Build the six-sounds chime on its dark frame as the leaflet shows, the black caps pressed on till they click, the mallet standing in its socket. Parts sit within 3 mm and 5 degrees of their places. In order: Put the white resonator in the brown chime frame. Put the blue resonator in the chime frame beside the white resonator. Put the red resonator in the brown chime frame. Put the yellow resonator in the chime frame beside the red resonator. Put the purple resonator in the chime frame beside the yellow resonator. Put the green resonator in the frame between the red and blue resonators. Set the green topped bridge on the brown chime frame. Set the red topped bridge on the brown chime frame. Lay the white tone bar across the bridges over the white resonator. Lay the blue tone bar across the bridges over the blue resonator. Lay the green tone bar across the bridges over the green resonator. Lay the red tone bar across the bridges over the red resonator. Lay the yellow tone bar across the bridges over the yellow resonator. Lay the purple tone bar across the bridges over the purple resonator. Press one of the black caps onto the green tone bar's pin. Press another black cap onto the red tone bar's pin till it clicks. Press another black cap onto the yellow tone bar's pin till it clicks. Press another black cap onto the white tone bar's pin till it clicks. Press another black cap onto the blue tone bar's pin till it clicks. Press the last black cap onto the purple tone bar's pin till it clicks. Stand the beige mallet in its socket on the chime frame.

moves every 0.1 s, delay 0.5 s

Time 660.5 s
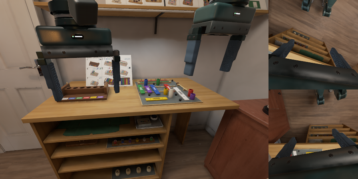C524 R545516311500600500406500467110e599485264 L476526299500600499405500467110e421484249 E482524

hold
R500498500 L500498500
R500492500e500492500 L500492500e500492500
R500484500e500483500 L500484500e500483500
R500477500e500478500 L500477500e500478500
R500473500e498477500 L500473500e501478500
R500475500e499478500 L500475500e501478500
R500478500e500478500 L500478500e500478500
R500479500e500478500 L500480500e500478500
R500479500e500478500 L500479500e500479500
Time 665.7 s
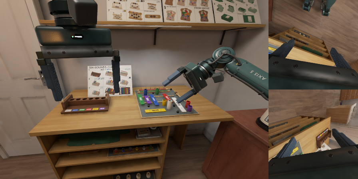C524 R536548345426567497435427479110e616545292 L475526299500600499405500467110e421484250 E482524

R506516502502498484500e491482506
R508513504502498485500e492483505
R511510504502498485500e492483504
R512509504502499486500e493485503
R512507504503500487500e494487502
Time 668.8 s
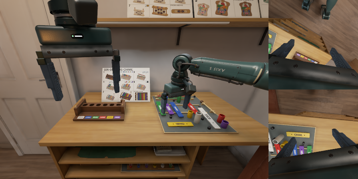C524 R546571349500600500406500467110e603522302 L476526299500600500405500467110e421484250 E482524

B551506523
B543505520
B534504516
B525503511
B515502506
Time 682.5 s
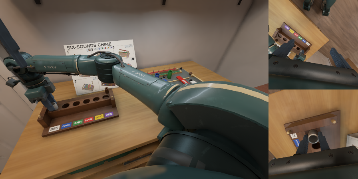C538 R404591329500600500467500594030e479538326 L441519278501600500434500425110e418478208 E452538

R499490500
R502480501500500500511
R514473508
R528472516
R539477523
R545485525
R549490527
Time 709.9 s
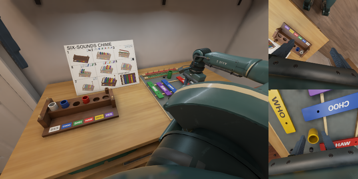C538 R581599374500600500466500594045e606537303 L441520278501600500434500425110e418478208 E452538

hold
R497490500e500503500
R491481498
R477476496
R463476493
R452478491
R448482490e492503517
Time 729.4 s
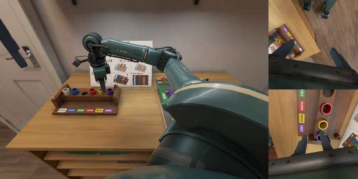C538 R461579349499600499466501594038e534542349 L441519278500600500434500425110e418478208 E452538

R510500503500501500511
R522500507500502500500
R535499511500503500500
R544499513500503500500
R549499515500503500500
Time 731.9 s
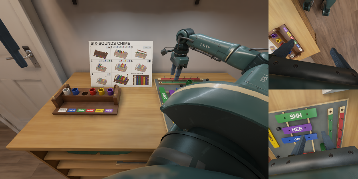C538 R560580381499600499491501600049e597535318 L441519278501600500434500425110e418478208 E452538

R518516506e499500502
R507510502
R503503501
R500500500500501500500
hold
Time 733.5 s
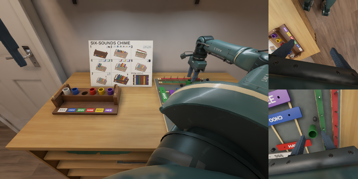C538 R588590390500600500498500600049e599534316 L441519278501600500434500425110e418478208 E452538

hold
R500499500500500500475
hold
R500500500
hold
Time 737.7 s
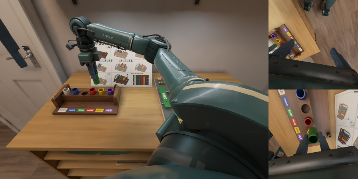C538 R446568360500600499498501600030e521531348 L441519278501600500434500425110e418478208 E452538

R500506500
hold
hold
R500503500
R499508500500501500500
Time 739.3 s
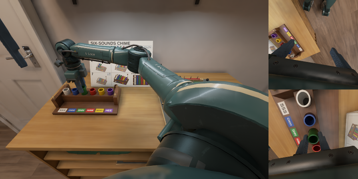C538 R430587356499600500499500600030e504539343 L441519278501600500434500425110e418478208 E452538

hold
R500500500500500499510
R500500500500500499508
hold
hold
R500500500
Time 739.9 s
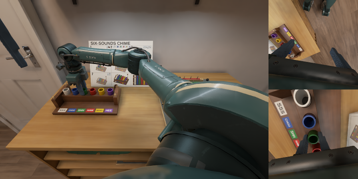C538 R430591356499600500499500600030e504541343 L441519278501600500434500425110e418478208 E452538

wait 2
R500490500
R502480501500500500497
R514474504
R530476508
R544483512
R550490513
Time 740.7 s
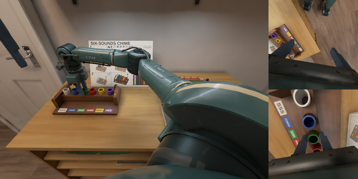C538 R430591356500600500499500600038e504541343 L441519278501600500434500425110e418478208 E452538

R553494514499500500500
R554496514
R554498514
R554499514
R554500514
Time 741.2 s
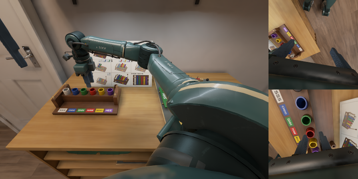C538 R444580360500600500499500600035e514536347 L441519278501600500434500425110e418478208 E452538

R554500514
R554501514
R554501514
R554502514
R554503514
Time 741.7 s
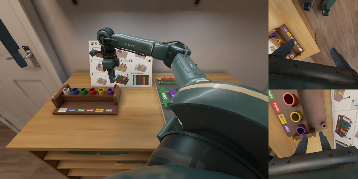C538 R472578368499600500499500600035e541537349 L441519278501600500434500425110e418478208 E452538

R554503514
R554503514
R554504514
R554505514
R554506514
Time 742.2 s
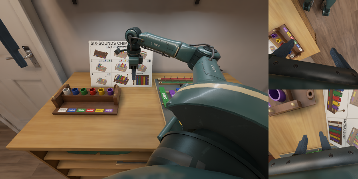C538 R501579376499600500499500600035e565538344 L441519278501600500434500425110e418478208 E452538

R554506514
R554507514
R553508514
R553509513500500499500e511503489 Le500500501
R553510513
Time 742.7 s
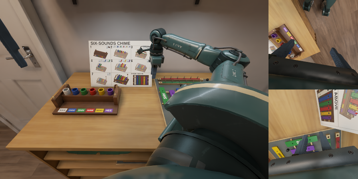C538 R527580383499600500499500600035e582538334 L441519278501600500434500425110e418478208 E452538

R552511514
R552514513
R549518512
R544521511
R529523508
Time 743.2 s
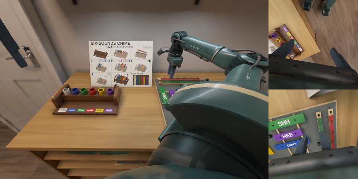C538 R558585392500600500499500600035e591538326 L441519278501600500434500425110e418478208 E452538

R515521505
R506513502
hold
hold
hold
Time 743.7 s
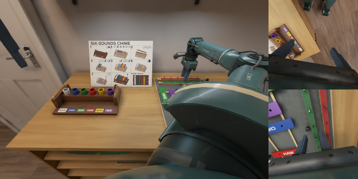C538 R583594399500600500499500600035e592538324 L441519278501600500434500425110e418478208 E452538

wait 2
R499504500
R499508500
R499512500499499500500
R499513500
R500511500500500500500
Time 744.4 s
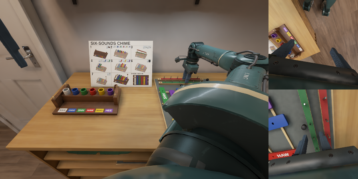C538 R585599400500600500499500600035e591539325 L441519278501600500434500425110e418478208 E452538

R500508500
R500504500
hold
hold
R500500500500500500474
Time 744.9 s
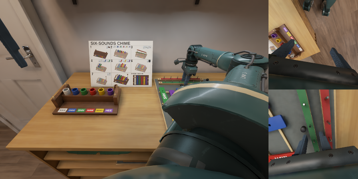C538 R585603400500600499499501600035e591539326 L441519278501600500434500425110e418478208 E452538

hold
hold
hold
hold
hold
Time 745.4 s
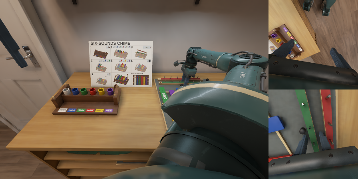C538 R585605400500600500499500600035e591539326 L441519278501600500434500425110e418478208 E452538

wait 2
R500490500
R499480497
R499475483e516499482
R498475468e525500469
R495478456
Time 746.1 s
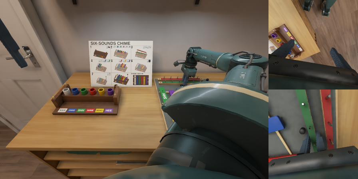C538 R585605400500600500499500600017e591539326 L441519278501600500434500425110e418478208 E452538

R490482450
R484486448499499501500
R478487449e517499463
R472488453e512500470
R465488457e508500478
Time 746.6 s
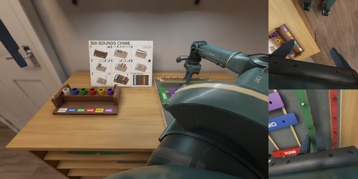C538 R584595391500600501499499600017e597538319 L441519278501600500434500425110e418478208 E452538

R458488464e503499491
R453489471499499501500e499500503
R448490478e495501515
R445491483e490500526
R444492489499499500500e485501536
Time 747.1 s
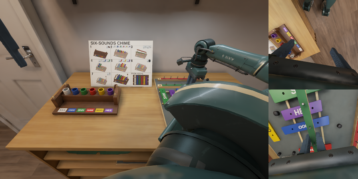C538 R574587365500600501498499600017e608537299 L441519278501600500434500425110e418478208 E452538

R444493493
R443494498500499501500
R443495499
R443495501
R444495502500499500500
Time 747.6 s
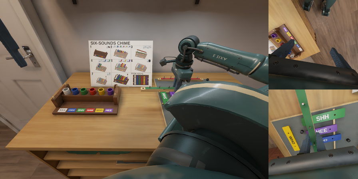C538 R548582351500600500497500600017e606537302 L441519278501600500434500425110e418478208 E452538

R444496504
R444496504
R443497503500499501500
R443497503e449501527
R444498503e448499522
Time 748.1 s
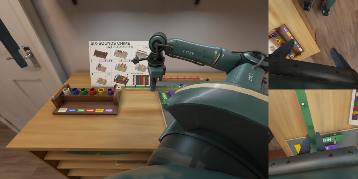C538 R518579350500600499496501600017e591537325 L441519278501600500434500425110e418478208 E452538

R444498502e446499518
R444499500501499501500e446500514
R444500498e446500509
R444501496501499501500e446499505
R444503494e446499501
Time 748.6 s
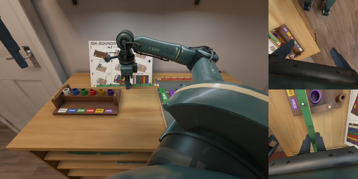C538 R488578351500600498494502600017e564540344 L441520278501600500434500425110e418478208 E452538

R447505492e449499497
R451508490500499500500e454501494
R464511492e467502494
R478514495
R491509498
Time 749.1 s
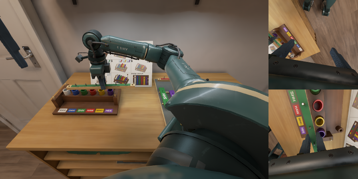C538 R462577350500600499493501600017e535539349 L441519278501600500434500425110e418478208 E452538

hold
hold
hold
R500501500
R500503500
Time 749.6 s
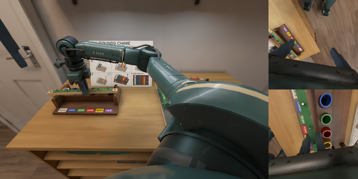C538 R439583345500600498492502600017e514540347 L441519278501600500434500425110e418478208 E452538

R500505501500500501500
R501505501
R501505500
R500505500
R500506500
R500506500
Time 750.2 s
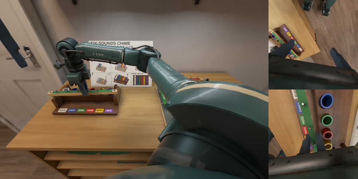C538 R439583345500600499492501600017e513540346 L441519278501600500434500425110e418478208 E452538

R500506500
R500506500
R500505500
hold
hold
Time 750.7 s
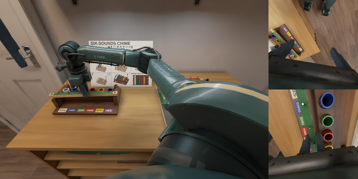C538 R439586345499600499492501600017e514542347 L441519278501600500434500425110e418478208 E452538

R500500500500500500500
hold
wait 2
R500500500500500500510
R500500500500500500508
hold
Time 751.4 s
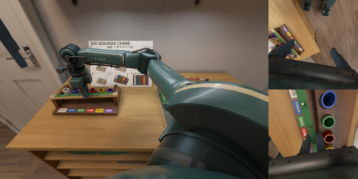C538 R439588345499600499492501600017e514543347 L441519278501600500434500425110e418478208 E452538

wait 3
R500491500
R502482501500500500511
R513474504
R527472509
R540477514
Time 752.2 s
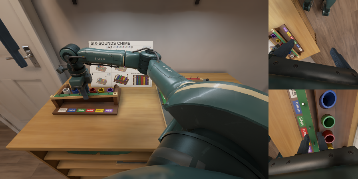C538 R439588345499600499492501600025e514543347 L441519278501600500434500425110e418478208 E452538

R548485517500501500500
R551492518
R552495519
R552497519499501499500
R552498520
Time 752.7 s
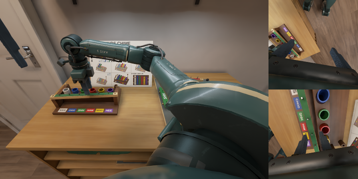C538 R445579347499600499492501600036e519539348 L441519278501600500434500425110e418478208 E452538

R551499520
R552500520500501500500
R552501521
R551502521500501499500
R550503521
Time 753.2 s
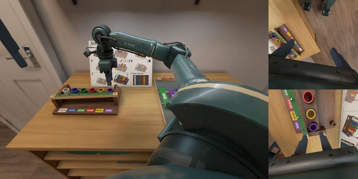C538 R471574357499600499493501600036e544538349 L441519278501600500434500425110e418478208 E452538

R551504522
R551505523500501500500
R551505522
R550505522
R550506523501501499500
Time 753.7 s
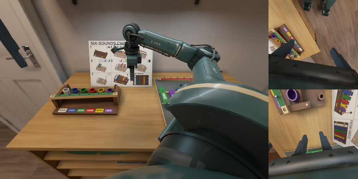C538 R499574368499600499495501600036e566539343 L441519278501600500434500425110e418478208 E452538

R550508524
R550508524
R549509523500501500500
R549510523
R549511524500501499500
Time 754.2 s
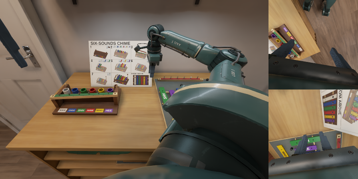C538 R525576381499600499496501600036e581538334 L441519278501600500434500425110e418478208 E452538

R548512525
R546514525
R545517524501501500500
R542521523
R536525520
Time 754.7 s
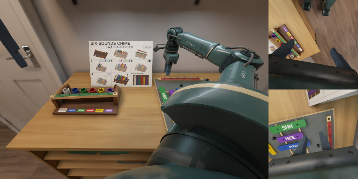C538 R549580393499600500497500600036e587537329 L441519278501600500434500425110e418478208 E452538

R523526514500500499500
R510524507
R502514503
hold
hold
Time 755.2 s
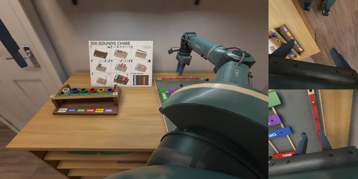C538 R576589407499600500499500600036e583539333 L441519278501600500434500425110e418478208 E452538

R499500500
hold
R500503500
R499506500
R498510500
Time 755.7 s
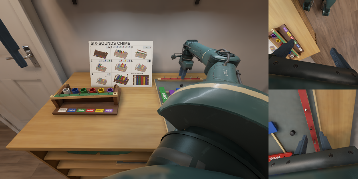C538 R582599411500600500499500600036e578541336 L441519278501600500434500425110e418478208 E452538

R499513500
R500513500501500500500
R500511500
R500507500
hold
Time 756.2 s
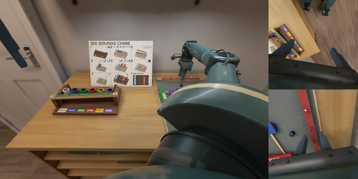C538 R582600411500600500499500600036e578541336 L441519278501600500434500425110e418478208 E452538

hold
R500500500500500500473
hold
hold
hold
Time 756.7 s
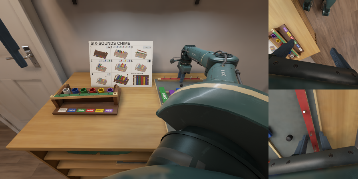C538 R582606411500600501499499600036e578542336 L441519278501600500434500425110e418478208 E452538

hold
hold
hold
hold
R500492497
R501484492
